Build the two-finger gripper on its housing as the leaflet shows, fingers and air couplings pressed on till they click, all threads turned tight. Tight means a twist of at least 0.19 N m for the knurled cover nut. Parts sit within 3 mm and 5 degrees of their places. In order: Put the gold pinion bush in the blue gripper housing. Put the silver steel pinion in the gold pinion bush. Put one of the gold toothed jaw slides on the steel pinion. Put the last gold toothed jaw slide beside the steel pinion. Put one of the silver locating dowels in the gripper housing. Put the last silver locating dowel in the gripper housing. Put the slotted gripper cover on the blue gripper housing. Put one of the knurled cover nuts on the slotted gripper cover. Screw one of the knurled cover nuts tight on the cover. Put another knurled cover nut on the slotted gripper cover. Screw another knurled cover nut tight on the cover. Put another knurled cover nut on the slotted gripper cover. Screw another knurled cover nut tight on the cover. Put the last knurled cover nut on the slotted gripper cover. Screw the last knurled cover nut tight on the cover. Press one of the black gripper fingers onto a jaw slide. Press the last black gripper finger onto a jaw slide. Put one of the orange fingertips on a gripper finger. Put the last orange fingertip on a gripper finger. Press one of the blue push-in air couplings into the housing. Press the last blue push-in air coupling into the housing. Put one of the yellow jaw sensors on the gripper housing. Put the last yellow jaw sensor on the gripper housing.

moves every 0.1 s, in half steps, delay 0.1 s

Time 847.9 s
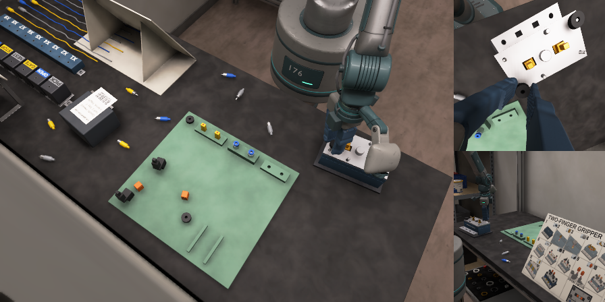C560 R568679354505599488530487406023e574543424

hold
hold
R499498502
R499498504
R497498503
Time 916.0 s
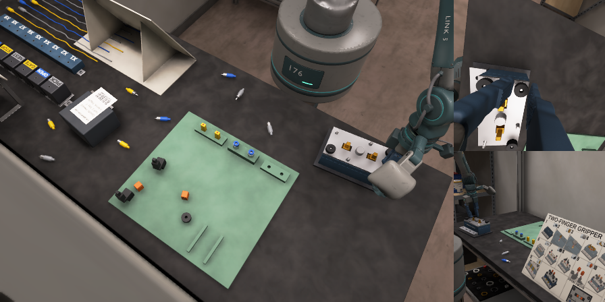C560 R596682337493599487453486413029e591552412

R517496500497386499500
R517496506498386498500
R513496509498388498500
R513496512500386500500
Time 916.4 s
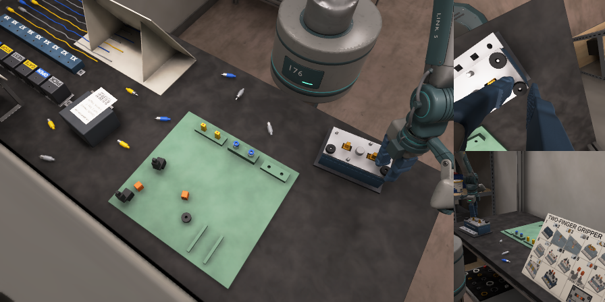C560 R599682336504599486532486406029e589551413

R512498515500384500500
R511498519500382500500
R507498521502382499500
R502496521502382499500
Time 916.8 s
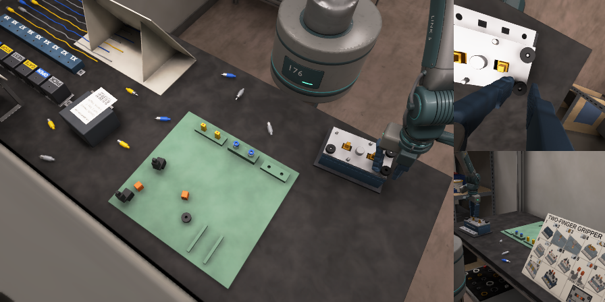C560 R602682339512599493590487459029e588552412

R498496521499382498500
R495496520500382500503
R491498519500382500500
R489498517502382501500
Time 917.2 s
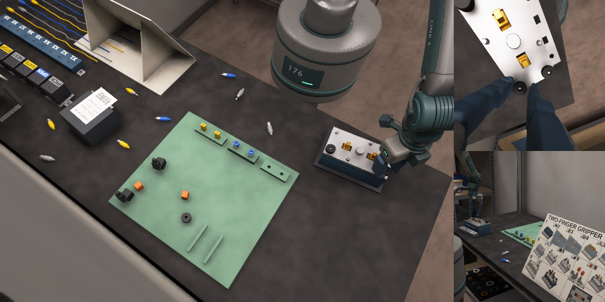C560 R602682343513599504591487540029e587553410

R486498515502384501500
R483500511501384501500
R481502508500382500500
R482506503500382500500
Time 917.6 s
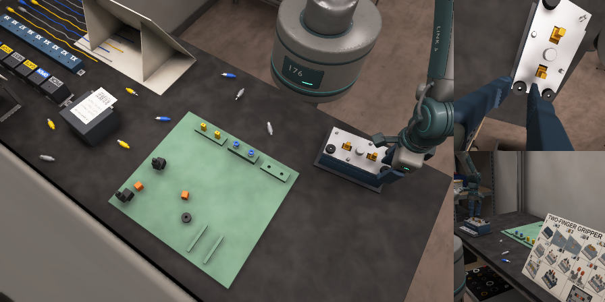C560 R599682345505599512531487594032e589555408

R484506501498382502500
R484506497498384502500
R485504494499384502500
R488502492499408502467
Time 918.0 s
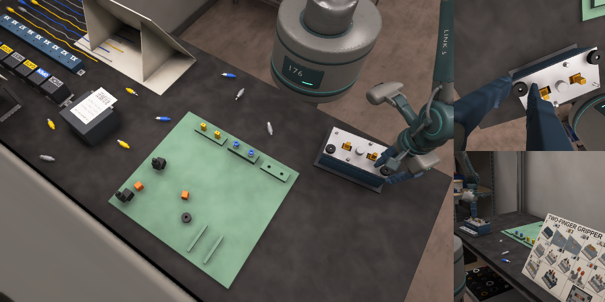C560 R596683344494599511451487586032e590556407

R498498493499452502500
hold
hold
hold
